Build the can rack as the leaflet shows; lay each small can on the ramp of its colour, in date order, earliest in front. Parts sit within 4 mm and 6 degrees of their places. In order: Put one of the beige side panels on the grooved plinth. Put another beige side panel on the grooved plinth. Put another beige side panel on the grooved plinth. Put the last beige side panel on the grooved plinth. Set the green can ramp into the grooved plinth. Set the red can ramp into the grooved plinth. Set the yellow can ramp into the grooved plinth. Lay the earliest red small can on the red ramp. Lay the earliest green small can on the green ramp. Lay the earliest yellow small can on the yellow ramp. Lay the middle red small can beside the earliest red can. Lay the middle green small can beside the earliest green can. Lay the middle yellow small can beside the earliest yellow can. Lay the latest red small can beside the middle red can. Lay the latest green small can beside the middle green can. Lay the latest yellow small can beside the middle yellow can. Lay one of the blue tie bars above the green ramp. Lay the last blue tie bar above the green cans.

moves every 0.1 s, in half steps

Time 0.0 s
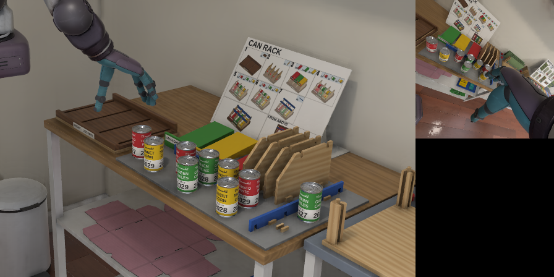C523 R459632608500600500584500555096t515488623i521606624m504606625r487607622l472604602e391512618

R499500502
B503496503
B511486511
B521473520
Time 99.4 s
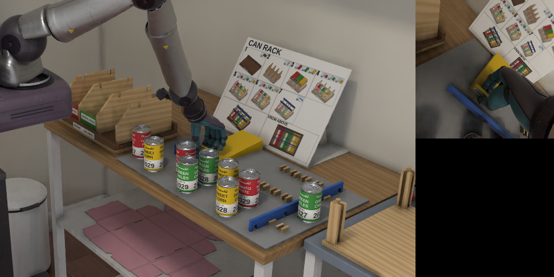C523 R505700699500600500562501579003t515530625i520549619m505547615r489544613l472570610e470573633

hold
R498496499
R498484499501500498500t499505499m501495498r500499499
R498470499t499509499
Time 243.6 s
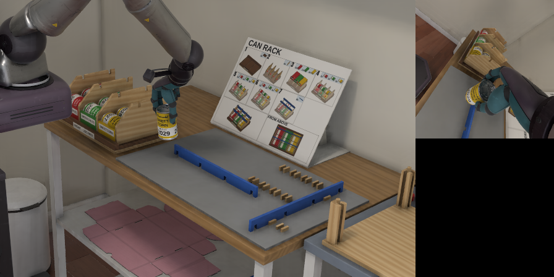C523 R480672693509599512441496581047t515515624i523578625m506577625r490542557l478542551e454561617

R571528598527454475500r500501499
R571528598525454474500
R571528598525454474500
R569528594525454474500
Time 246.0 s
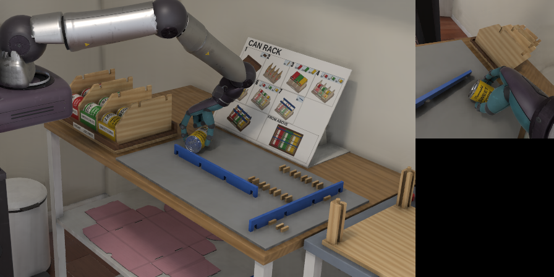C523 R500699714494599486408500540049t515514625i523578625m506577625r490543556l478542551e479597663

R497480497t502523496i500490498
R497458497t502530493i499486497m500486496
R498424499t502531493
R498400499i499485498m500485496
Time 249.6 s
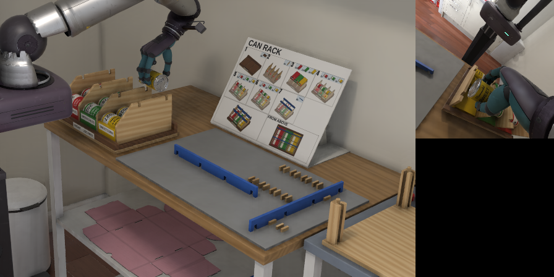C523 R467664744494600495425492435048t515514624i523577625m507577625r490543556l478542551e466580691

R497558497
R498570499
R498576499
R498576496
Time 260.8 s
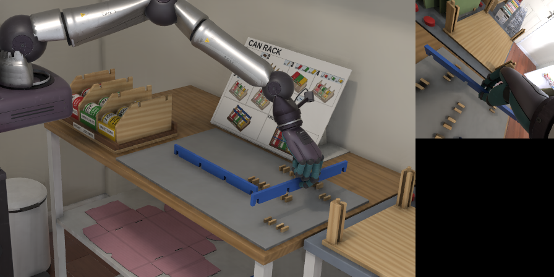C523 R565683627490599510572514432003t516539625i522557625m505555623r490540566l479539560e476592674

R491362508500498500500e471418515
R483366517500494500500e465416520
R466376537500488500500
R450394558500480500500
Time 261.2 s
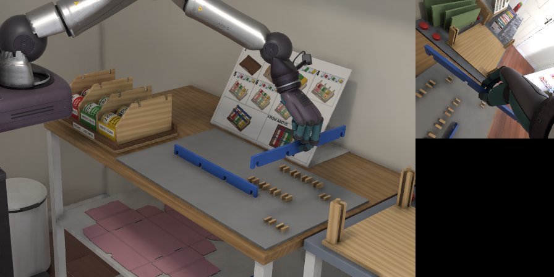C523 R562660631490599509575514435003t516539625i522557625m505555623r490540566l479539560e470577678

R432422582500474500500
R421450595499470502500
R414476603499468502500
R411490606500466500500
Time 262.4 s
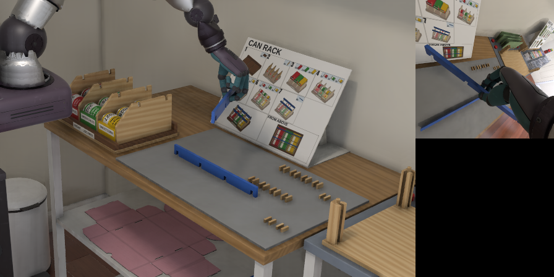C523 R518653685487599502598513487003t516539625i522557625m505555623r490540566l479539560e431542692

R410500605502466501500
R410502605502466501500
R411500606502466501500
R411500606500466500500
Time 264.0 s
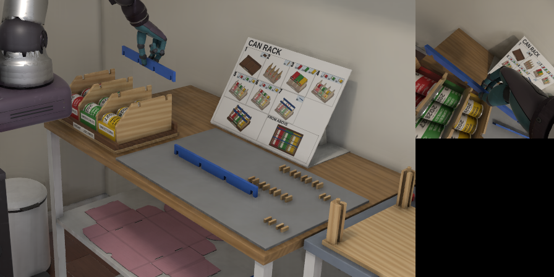C523 R458654759489599491576514564003t516539625i522557625m505555623r490540566l479539560e398537700

R433498577500474500500
R452498556500482500500
R472500529502490501500
R488498511
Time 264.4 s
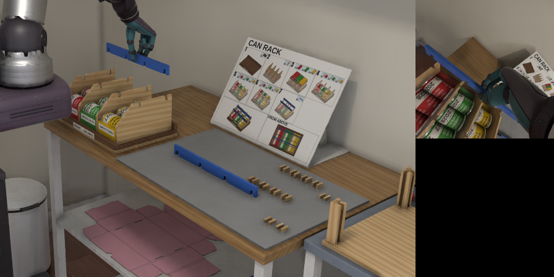C523 R450654768490599489569514571003t516539625i522557625m505555623r490540566l479539560e394539703

hold
hold
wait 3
R501498496
R502498494
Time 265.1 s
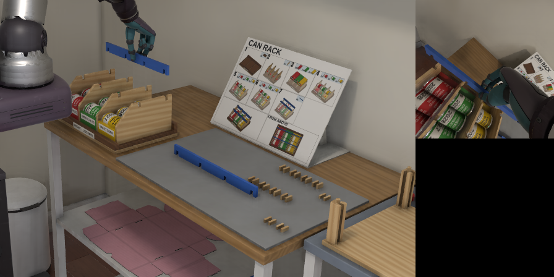C523 R450654769490599490569514571003t516539625i522557625m505555623r490540566l479539560e395539703

hold
hold
hold
R500518494503498500500
R500538494506498500500
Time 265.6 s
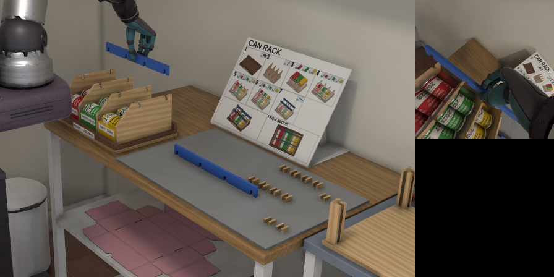C523 R450654768490599490568514572003t516539625i522557625m505555623r490540566l479539560e395539703

R500556494506498500500
R500562494507498501500
R498558496
R500548494
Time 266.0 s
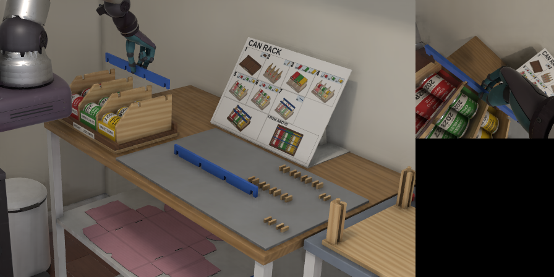C523 R450665768490599493567512573003t516539625i522557625m505555623r490540566l479539560e403542706

R500530497
hold
hold
hold
R500504497
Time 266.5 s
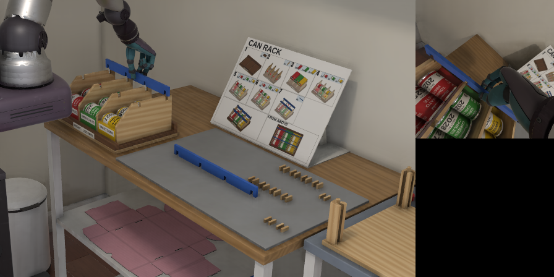C523 R450669768490599494567511573003t516539625i522557625m505555623r490540566l479539560e405544708

R498510499
R498514499
R501516498
R501518498
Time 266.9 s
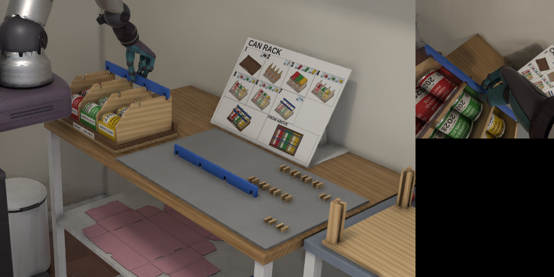C523 R450671768490599494567511573003t516539625i522557625m505555623r490540566l479539560e406545709

R500522497
R500522497
R498522496
R501520496
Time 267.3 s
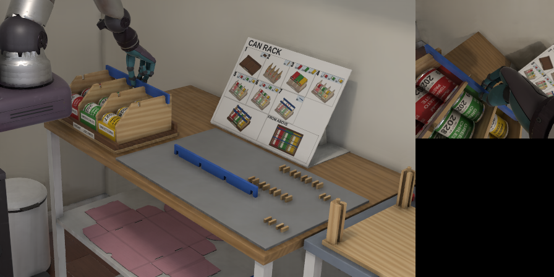C523 R450675768490599494567511573003t516539625i522557625m505555623r490540566l479539560e408547711

R500516497
R500510497
hold
hold
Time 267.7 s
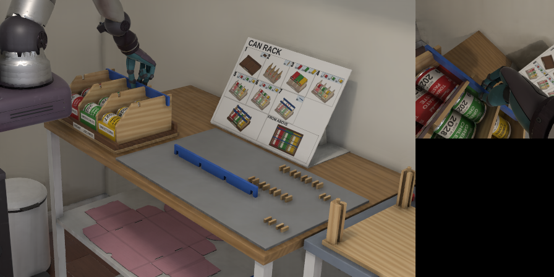C523 R450677768490599494567511573002t516539625i522557625m505555622r490540566l479539560e409548712

R500502497t498504499i499494498m500495499
R500500497t499501499i500498499m500498499
Rt500499500i500501500m500501500
R498494496t500499499i500504500m500504500
R498478496t500497499i500506500m500506500
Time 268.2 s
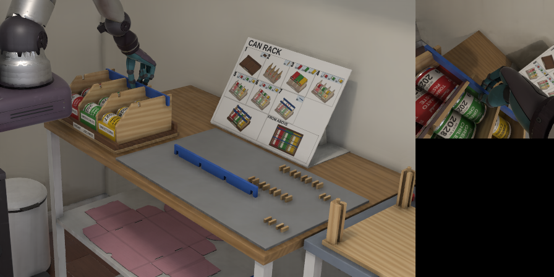C523 R450677768490599494567511573007t515536625i522559625m504557623r490540566l479539560e409548712

R500456494t500491499i501508500m501510501
R507428485t500493500i501504501m501506502
R519410469t500496500i501501501m501502502
R538420440499500502500
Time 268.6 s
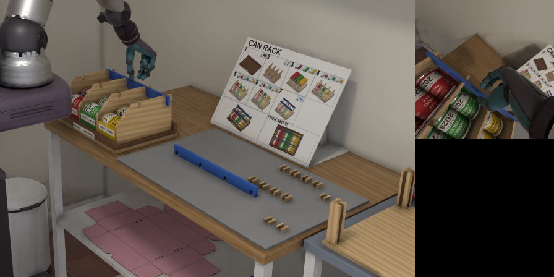C523 R451667766490599494567511573021t515529624i523565625m505565624r490540566l479539560e406542706

R556444414497500500500i501499500m501500501
R569472396i501500500
R574486390
R574494387497500500500
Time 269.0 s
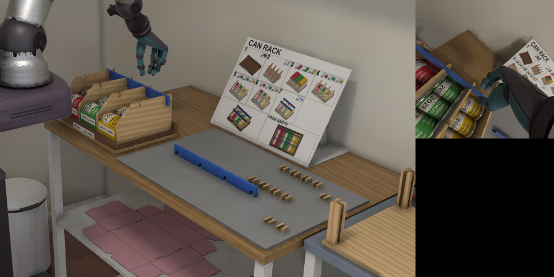C523 R462660751490599493567512573020t515529624i524564625m506564625r490540566l479539560e414535692

R575498385
R574498387497502500500
R575500385
R575498385
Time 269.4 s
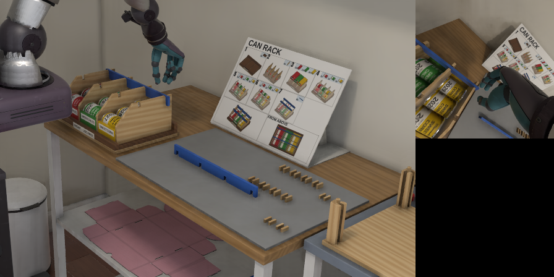C523 R475660731490599491568513572020t515529624i524564625m506564625r490540566l479539560e426534677

R574500384
R574504384498502499500
R572510385
R572522388
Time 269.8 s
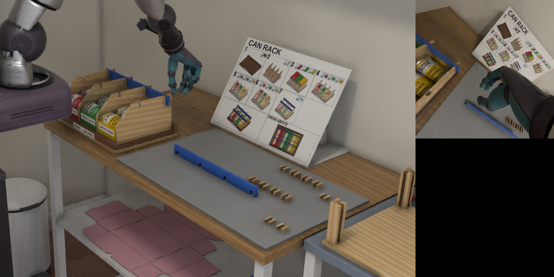C523 R487661712490599491568513572020t515529624i524564625m506564625r490540566l479539560e435535661

R571536393
R567554397
R562566403
R557578409498500499500
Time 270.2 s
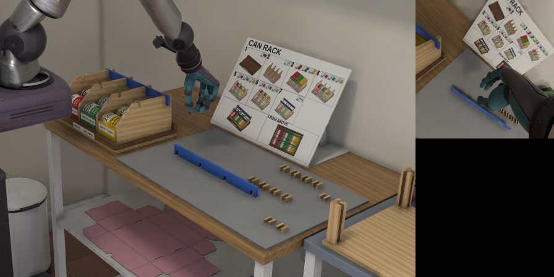C523 R500669694490599491568514572020t515529624i524564625m506564625r490540566l479539560e447542646

R555586415
R549588421
R544584427
R535568441500500500500
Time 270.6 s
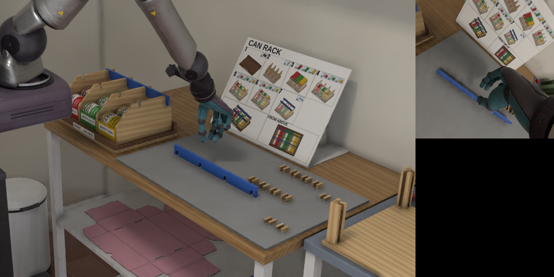C523 R509684680490599490568514572020t515529624i524564625m506564625r490540566l479539560e458556634

R524550457
R512526476
R505510488
hold
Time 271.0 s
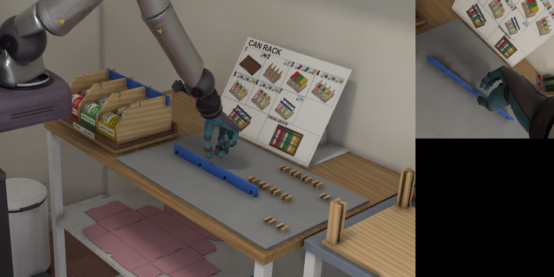C523 R512691674490599490568514572020t515529624i524564625m506564625r490540566l479539560e461562628

hold
R499498502
R499500502
R499512502
R497526500
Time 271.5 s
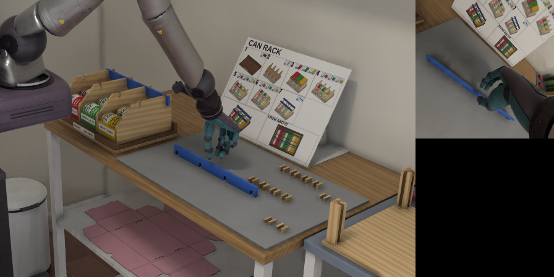C523 R513692674490599490568514572020t515529624i524564625m506564625r490540566l479539560e462563628

R496540502
R496548502
R497546500
R497538500
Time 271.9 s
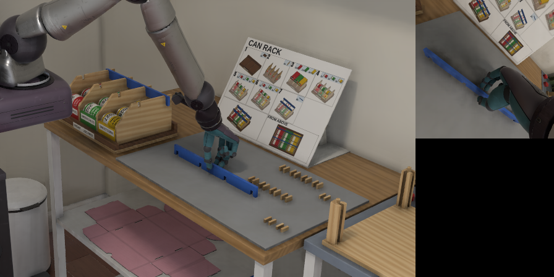C523 R512700674490599490568514572020t515529624i524564625m506564625r490540566l479539560e465569628

R498522499
R498510499
hold
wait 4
R495498503
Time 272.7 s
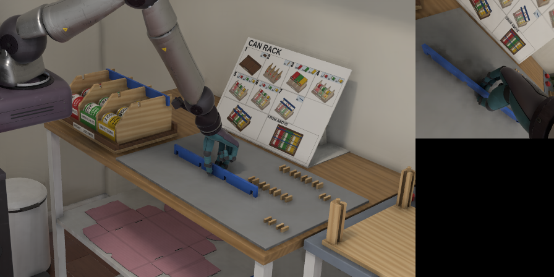C523 R512702674490599490568514572020t515529624i524564625m506564625r490540566l479539560e467571627

hold
hold
hold
hold
Rt500509500i498494499m498493498
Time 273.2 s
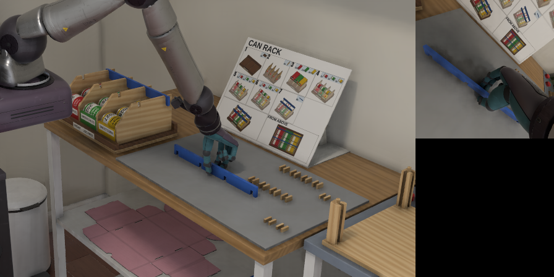C523 R512702675490599490568514572020t515529624i524564625m506564625r490540566l479539560e467571627

hold
Rt501510500i498494499m498493498
Rt501509499i499494499m500493498
Rt501509498i499494499m500493498
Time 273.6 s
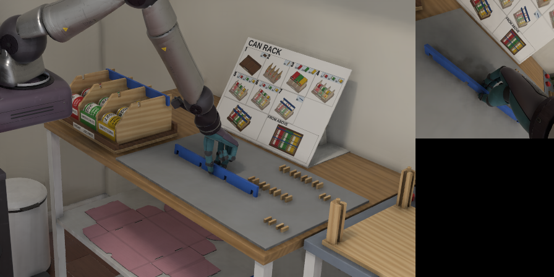C523 R512702675490599490568514572004t516537625i522558625m504556623r490540566l479539560e467571627

Rt501514496i499493498m500493497
Rt501516495m500492496
Rt501518494
Rt501519493m501492495
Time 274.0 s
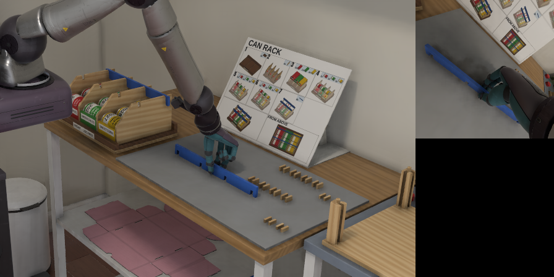C523 R512702675490599490568514572003t516538625i521557625m504555623r490540566l479539560e467571627

Rt501520493
hold
hold
R499480502
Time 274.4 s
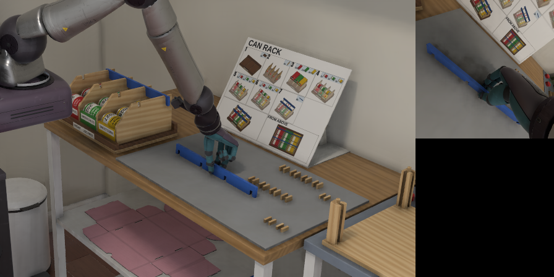C523 R512702675490599490568514572002t516539625i521558625m504556623r490540566l479539560e467571627

R499460502
R499428502
R497404500e455422522
R497384500
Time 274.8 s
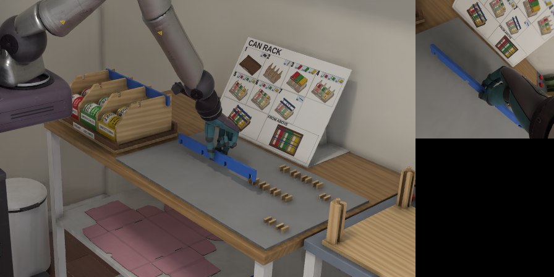C523 R512689675490599490568514572002t516540625i521558625m504556623r490540566l479539560e462563629

R497372500
R495368503500496500500
R489368506500492500500
R476374519500478500500
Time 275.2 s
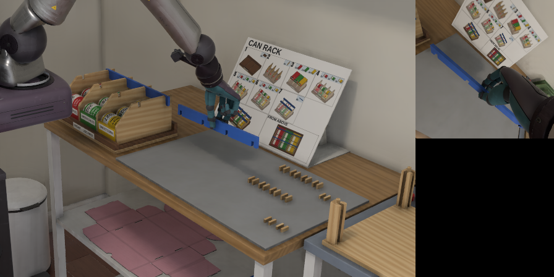C523 R511667676491599490566513574002t516540625i521559625m504555623r490540566l479539560e449547633

R461386533500462500500
R444414550499442502500
R430444563499426502500
R420474571500416503500
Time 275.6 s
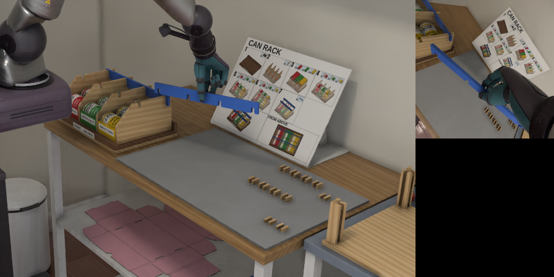C523 R502653684495599487537514592002t516540625i521559625m504555623r490540566l479539560e439540633

R418490574502412501500
R416500573502410501500
R416502573500410500500
R416502573502410501500e533518520
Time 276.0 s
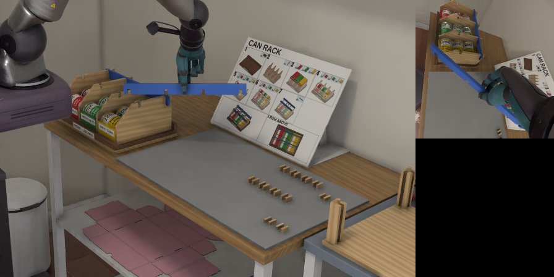C523 R488653697503599486485514598002t516540625i521559625m504555623r490540566l479539560e442542632

R416500573502412501500e535518527
R416500573502412501500
R416500573500412500500
R416500573500412500500
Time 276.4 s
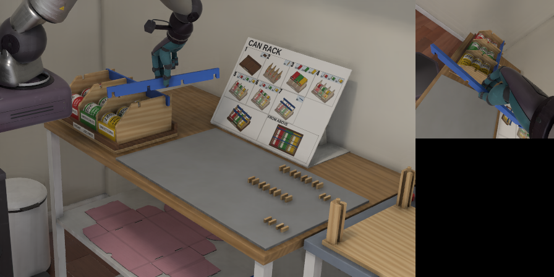C523 R474653710509599489437514576002t516540625i521559625m504555623r490540566l479539560e448545638

R417500571500412500500
R417502571500414500500
R420502568500414500500
R425500565500420500500
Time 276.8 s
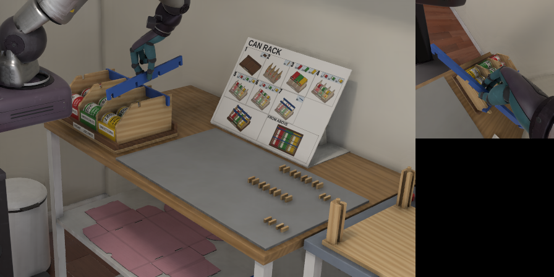C523 R461653723513599495407514534002t516540625i521559625m504555623r490540566l479539560e455550648

R431500559500426500500
R436500556500432500500
R439500553500434500500
R439500553500436500500
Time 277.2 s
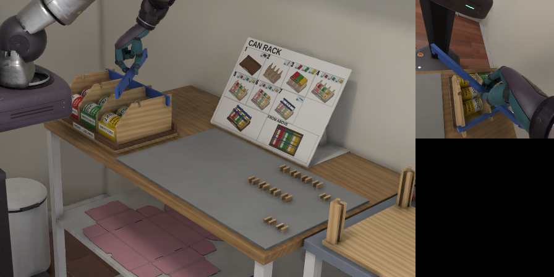C523 R450654733514599501401514493002t516540625i521559625m504555623r490540566l479539560e459554661

R439500553500436500500
R439500553500434500500
R439500553500434500500
R440500551500434500500
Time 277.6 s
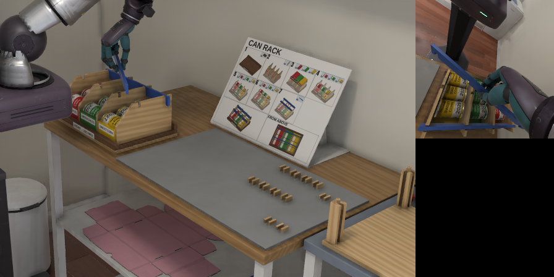C523 R439654743513599507411514456002t516540625i521559625m504555623r490540566l479539560e460559675

R441500550500436500500
R451500542500446500500
R461500533500458500500
R477498517500476500500
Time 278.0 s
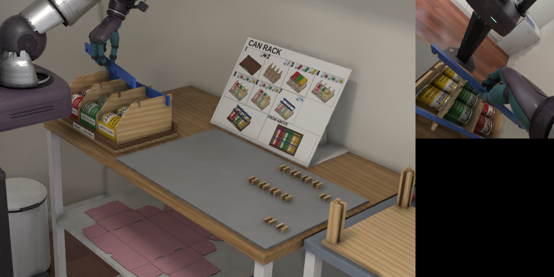C523 R431654751510599510429514431002t516540625i521559625m504555623r490540566l479539560e458563688

R489498506500488500500
hold
hold
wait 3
R501498493
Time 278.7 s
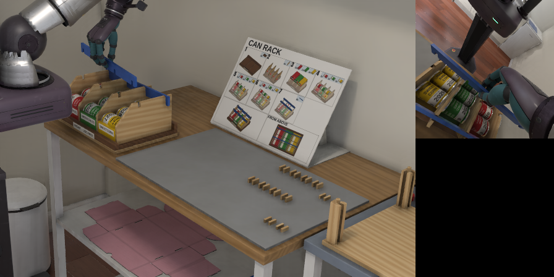C523 R430654751510599510432514428002t516540625i521559625m504555623r490540566l479539560e457563690

hold
hold
hold
hold
R503518500496494499500
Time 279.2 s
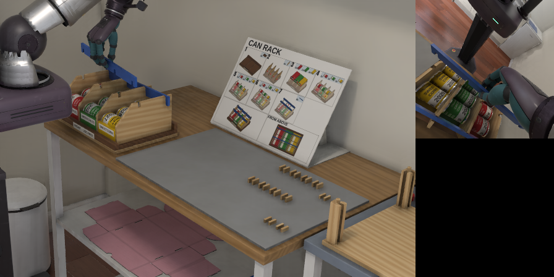C523 R430654751510599510432514428002t516540625i521559625m504555623r490540566l479539560e457563689

R504538501492490501500
R504556501489486501500
R504562501489488501500
R503556500492492501500
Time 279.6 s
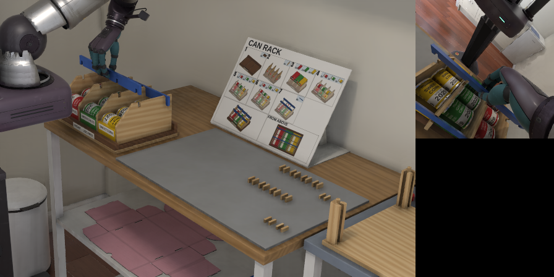C523 R431664751508600504437509423002t516540625i521559625m504555623r490540566l479539560e458569695

R501548498
R500530497
hold
hold
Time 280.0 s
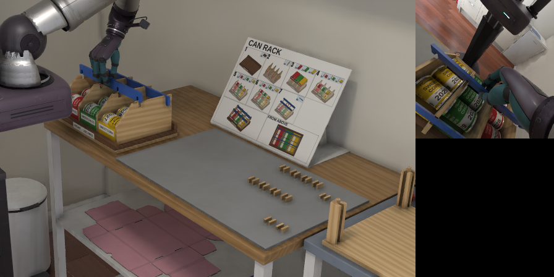C523 R431669751508600503438507422002t516540625i521559625m504555623r490540566l479539560e458573699

hold
R500504497500498500500
R498508496
R498514496
R498516496
